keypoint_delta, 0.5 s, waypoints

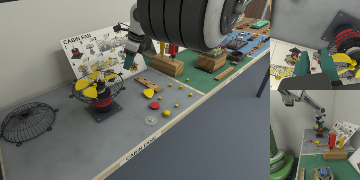R -54 349 667, -33 94 9, -27 0 -96, 23. Base. Camera 531, -4 59 81, 100 7 0

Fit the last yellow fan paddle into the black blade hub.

R598550561474499445529499448 B500500500
